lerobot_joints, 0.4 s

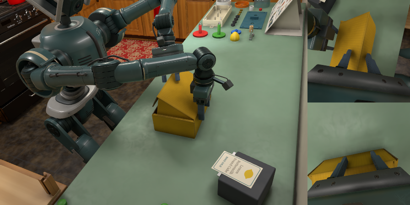R joints 100 1 -107 42 -72 86 37, 600 -37 62, 1 0 -100, 5 -100 0, 70. L joints 114 33 -102 108 -77 54 -16, 460 3 149, 25 -46 -85, -97 -6 -25, 44. Torso joints 323. Base. Camera 817 -742 675, -41 68 -61, 90 43 -12
{"right_j1.pos": 99.5, "right_j2.pos": 0.7, "right_j3.pos": -106.5, "right_j4.pos": 42.4, "right_j5.pos": -71.8, "right_j6.pos": 86.1, "right_j7.pos": 36.7, "right_grip.pos": 63, "left_j1.pos": 114.2, "left_j2.pos": 32.6, "left_j3.pos": -102.3, "left_j4.pos": 107.9, "left_j5.pos": -76.9, "left_j6.pos": 54.0, "left_j7.pos": -15.7, "left_grip.pos": 40, "t1.pos": 322.6, "forward.pos": 0.0, "left.pos": 0.0, "turn_left.pos": 0.0}

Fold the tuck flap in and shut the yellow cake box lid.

{"right_j1.pos": 99.5, "right_j2.pos": 0.6, "right_j3.pos": -106.5, "right_j4.pos": 42.5, "right_j5.pos": -71.7, "right_j6.pos": 86.2, "right_j7.pos": 36.5, "right_grip.pos": 63, "left_j1.pos": 112.0, "left_j2.pos": 31.9, "left_j3.pos": -102.4, "left_j4.pos": 104.9, "left_j5.pos": -75.4, "left_j6.pos": 54.4, "left_j7.pos": -18.3, "left_grip.pos": 40, "t1.pos": 322.4, "forward.pos": 0.1, "left.pos": -0.1, "turn_left.pos": 0.0}
